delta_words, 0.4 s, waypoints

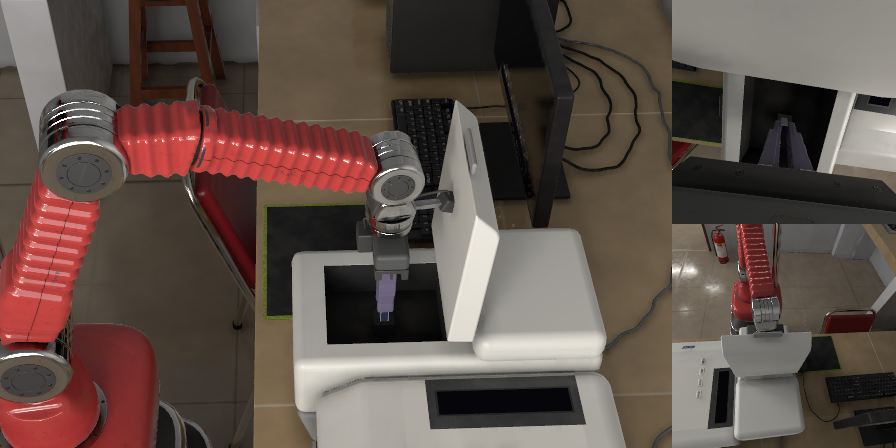R 80 1301 1088, 0 100 0, 5 0 -100, 11. Camera 1523, 0 72 69, 100 0 0

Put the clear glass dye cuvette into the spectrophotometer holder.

R down 20 tipaway 0 close 5
